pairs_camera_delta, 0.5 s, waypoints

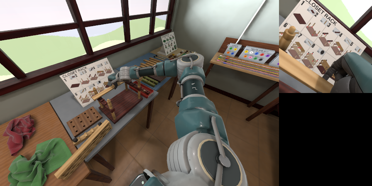R -200 -52 717, -19 58 79, -73 -63 28, 14, tips 15 26 124, 15 66 125, 6 45 63, -10 43 56, -22 42 51. Base. Camera 669, 0 -71 -70

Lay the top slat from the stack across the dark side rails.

position x=+9 y=-2 z=+17 rotation rx=+0.0 ry=+0.0 rz=+0.0 grip=-14 thumb thumb_x=+1 thumb_y=+13 thumb_z=-4 index index_x=+2 index_y=-13 index_z=-3 middle middle_x=+0 middle_y=+0 middle_z=+0 ring ring_x=+0 ring_y=+0 ring_z=+0 little little_x=+1 little_y=+0 little_z=+0 | base forward=+0 left=+0 turn_left=+0.0
